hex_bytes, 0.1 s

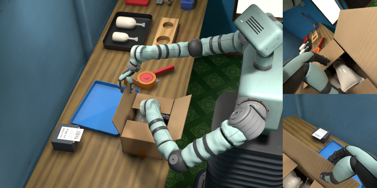R -138 1352 1269, 15 87 -47, -96 24 14, 22, tips 13 23 105, 18 58 106, 3 56 106. L -1 1434 1171, 0 100 0, -16 0 -99, 81, tips 14 6 104, 18 -89 104, 3 -89 105. Base. Camera 1585, -4 73 68, 100 5 0

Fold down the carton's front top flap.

80975682B89D803807C3F800800800800800800800800800800800800800800800000800800800800800800800800800800800800
